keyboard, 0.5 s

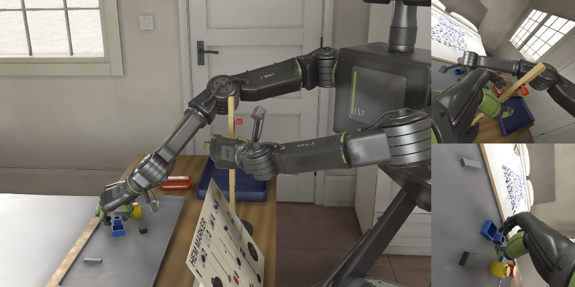R -295 684 1231, -12 86 50, -97 0 -23, 29, tips 15 25 124, 23 70 125, 6 69 125, -10 40 66, -22 39 60. L 28 444 1186, 19 24 95, 98 1 -20, 53, tips 15 -12 124, 24 -80 126, 6 -81 125, -10 -40 66, -22 -39 60. Base. Camera 712, -1 35 94, 100 3 0

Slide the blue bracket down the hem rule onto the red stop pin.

R> f4 x14 thumb 0 7 0 index 0 -7 0 middle 0 -10 1
